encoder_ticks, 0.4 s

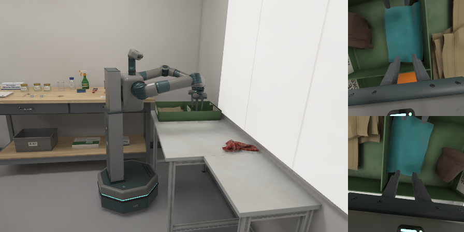R joints 106 20 -116 82 109 -67 -21, 697 -80 876, 5 9 -99, 97 -23 3, 36. L joints 103 16 -115 68 117 -69 -58, 731 67 874, -1 -16 -99, -97 23 -2, 36. Torso joints 610. Base. Camera -452 -2025 1536, 39 87 -31, 91 -40 4
3257,2270,727,2981,3289,1290,1812,36,3220,2227,740,2825,3379,1258,1383,36,610,0,0,2048

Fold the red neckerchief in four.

3355,2313,740,3053,3303,1237,1836,60,3316,2259,745,2890,3381,1224,1416,60,610,0,0,2048
